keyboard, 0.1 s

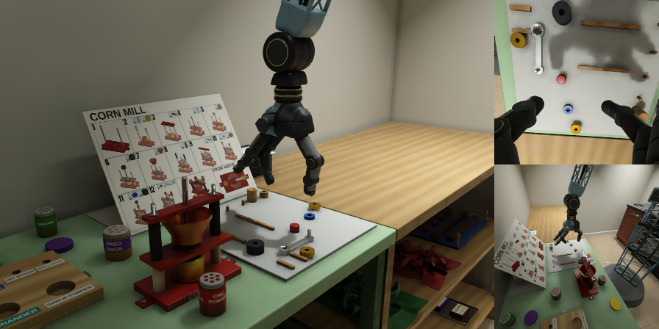R 85 313 951, 0 100 0, -74 0 68, 86, tips 0 -61 176, 30 121 160, 0 48 178, -30 122 159. Camera 431, 0 28 96, 100 1 0

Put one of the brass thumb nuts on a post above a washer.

> d14 f8 w17 x19 thumb 0 3 1 middle 0 -3 0
